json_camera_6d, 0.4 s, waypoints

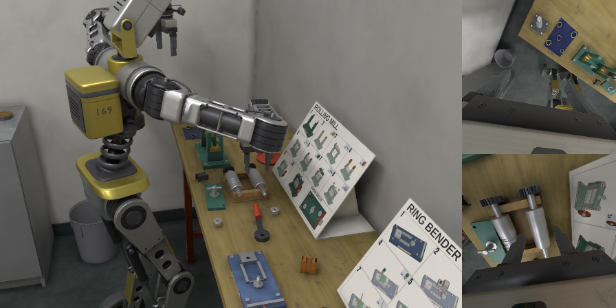R 86 47 1511, 0 89 46, 97 -10 20, 57. L -251 -408 1793, -1 89 46, 55 39 -74, 110. Base. Camera 815, 1 -89 -46
{"right": {"position": [0.086, 0.047, 1.511], "rotation": [-0.227, -0.450, 0.864, 0.974, -0.101, 0.204], "gripper": 0.057}, "left": {"position": [-0.251, -0.408, 1.793], "rotation": [0.833, -0.251, 0.493, 0.553, 0.389, -0.736], "gripper": 0.110}, "base": [0.000, 0.000, 0.000]}

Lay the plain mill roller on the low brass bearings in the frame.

{"right": {"position": [0.086, 0.083, 1.530], "rotation": [-0.227, -0.454, 0.861, 0.974, -0.095, 0.206], "gripper": 0.057}, "left": {"position": [-0.251, -0.408, 1.793], "rotation": [0.833, -0.251, 0.493, 0.553, 0.389, -0.736], "gripper": 0.110}, "base": [0.000, 0.000, 0.000]}
